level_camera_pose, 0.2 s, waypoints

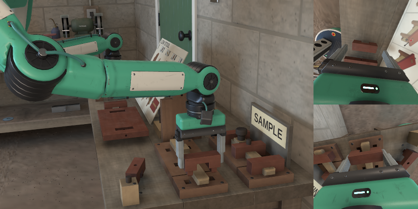R 95 416 852, 1 100 0, -98 1 -22, 91. L -183 407 1474, -1 100 2, 98 0 22, 110. Base. Camera 495, -1 30 95, 100 4 0
R524604463501600500402501478091 L454602618499600502598500522110 B500500500

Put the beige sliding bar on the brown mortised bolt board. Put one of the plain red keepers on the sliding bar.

R523607463501600500402500479082 L454602619
